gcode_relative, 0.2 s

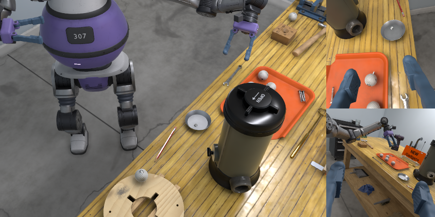R 384 -99 306, -7 100 -7, 100 7 1, 100. L 461 601 212, 61 -36 -71, -55 -83 -5, 66. Camera 1415 200 1059, -64 9 -76, 11 99 2

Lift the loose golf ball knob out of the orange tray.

T2 G91 G1 X11.5 Y22.7 Z-20.9 A0.9 B3.5 C-3.1 S66.0
